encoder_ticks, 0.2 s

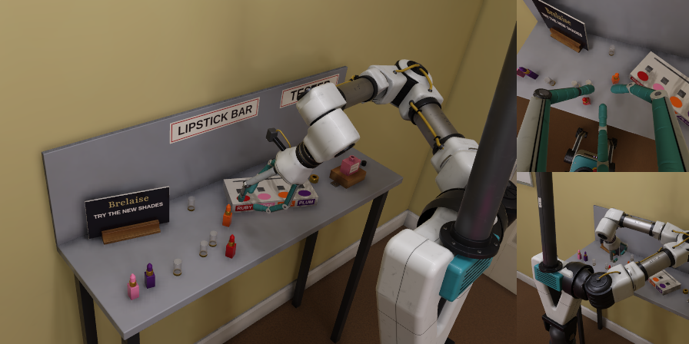R joints 109 33 -83 128 -107 88 20, 480 7 153, 55 16 -82, -16 -94 -29, 34, tips 0 -24 199, 20 11 199, -20 12 199. Torso joints 277. Base. Camera -152 680 858, 56 -61 -56, -68 -73 11
3285,2426,1103,3507,829,3051,2273,34,0,-24,199,20,11,199,-20,12,199,277,0,0,2048

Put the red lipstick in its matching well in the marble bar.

3269,2410,1089,3512,801,3040,2273,36,0,-24,199,21,12,199,-21,12,199,277,0,0,2048
